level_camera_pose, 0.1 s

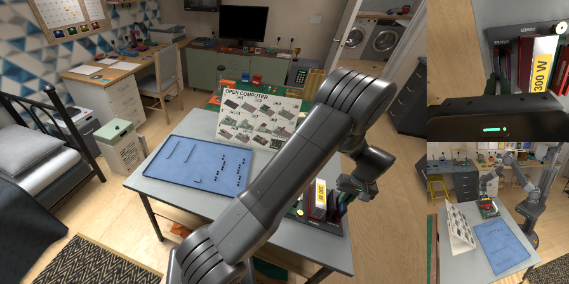R 504 660 415, 0 100 1, -92 0 39, 9. Base. Camera 744, 0 65 76, 100 0 0
R626665354500600501408500539009 B500500500

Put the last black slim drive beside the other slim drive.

R626667354500600500408500539000
